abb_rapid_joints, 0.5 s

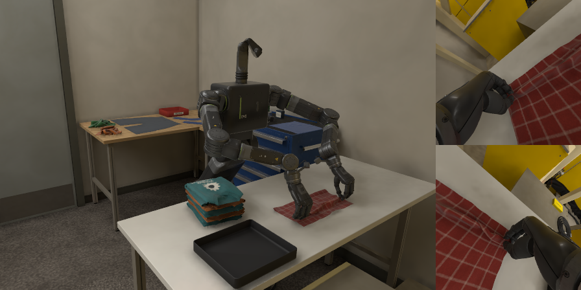R joints 67 29 -85 78 50 -63 56, 558 -140 829, -20 0 -98, 98 1 -20, 0, tips 17 46 122, 22 58 126, 4 54 125, -13 51 121, -28 53 110. L joints 67 38 -93 90 33 -56 73, 549 167 824, 2 1 -100, -100 0 -2, 0, tips 18 -46 121, 23 -59 126, 4 -54 124, -13 -52 122, -28 -53 109. Torso joints 341. Base. Camera 1322 -1121 1482, -77 57 -29, 59 81 2
T_ROB_R: MoveAbsJ [67.1,29.5,-85.2,77.7,49.9,-63.0,56.0], vmax, fine, tool0;
T_ROB_R: g_MoveTo 0.0;
T_ROB_R: Set_thumb [16.9,46.0,121.5];
T_ROB_R: Set_index [21.5,57.7,125.8];
T_ROB_R: Set_middle [4.3,54.0,124.6];
T_ROB_R: Set_ring [-12.6,50.5,121.4];
T_ROB_R: Set_little [-27.9,52.8,109.6];
T_ROB_L: MoveAbsJ [66.9,37.6,-92.7,90.0,32.5,-56.4,72.7], vmax, fine, tool0;
T_ROB_L: g_MoveTo 0.0;
T_ROB_L: Set_thumb [18.5,-46.4,120.9];
T_ROB_L: Set_index [22.6,-59.2,125.9];
T_ROB_L: Set_middle [4.0,-54.1,124.0];
T_ROB_L: Set_ring [-12.9,-51.7,121.8];
T_ROB_L: Set_little [-27.9,-53.2,109.4];
Set_torso [341.3];
Set_base [0.0,0.0,0.0];

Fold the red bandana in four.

T_ROB_R: MoveAbsJ [66.3,30.1,-85.5,79.1,46.8,-61.8,58.0], vmax, fine, tool0;
T_ROB_R: Set_thumb [15.4,41.0,123.0];
T_ROB_R: Set_index [20.5,54.2,124.8];
T_ROB_R: Set_middle [4.3,56.0,125.1];
T_ROB_R: Set_ring [-12.6,56.6,121.4];
T_ROB_R: Set_little [-27.4,57.9,109.6];
T_ROB_L: MoveAbsJ [66.3,37.2,-93.0,88.9,32.9,-55.4,72.5], vmax, fine, tool0;
T_ROB_L: Set_thumb [15.5,-39.8,123.0];
T_ROB_L: Set_index [21.0,-55.7,124.4];
T_ROB_L: Set_middle [3.9,-57.1,124.6];
T_ROB_L: Set_ring [-12.9,-57.8,121.8];
T_ROB_L: Set_little [-27.9,-58.8,109.4];
Set_base [0.0,-0.1,0.0];
